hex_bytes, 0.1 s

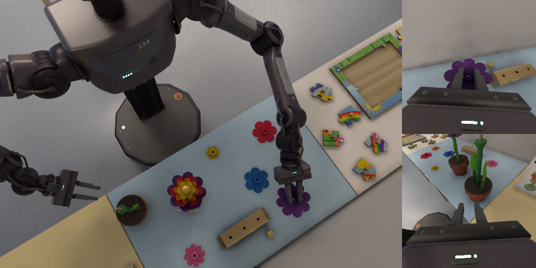R -350 1006 79, 81 57 -12, -15 0 -99, 24. L 325 1029 63, 18 51 -84, -98 0 -21, 24. Base. Camera 1127, 0 96 27, 100 0 0

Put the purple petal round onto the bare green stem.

800800800800800800C708A18F77A17E07FE815FFE800800800
